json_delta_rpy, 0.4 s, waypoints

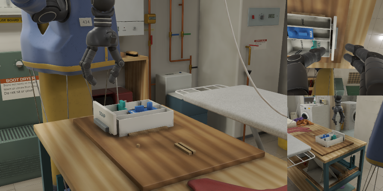R 623 -347 209, -2 -5 -100, -30 -95 5, 50, tips 0 -37 176, 15 36 178, -15 36 178. Camera 1494 -1054 429, -67 70 -25, 73 69 -1

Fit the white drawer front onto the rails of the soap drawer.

{"arm": {"position": {"x": 0.4, "y": 0.5, "z": 24.5}, "rotation": {"roll": 0.3, "pitch": 0.1, "yaw": -0.3}, "thumb": {"thumb_x": 0.0, "thumb_y": -0.1, "thumb_z": 0.0}, "index": {"index_x": 0.0, "index_y": 0.1, "index_z": -0.1}, "middle": {"middle_x": 0.0, "middle_y": 0.2, "middle_z": -0.1}}}
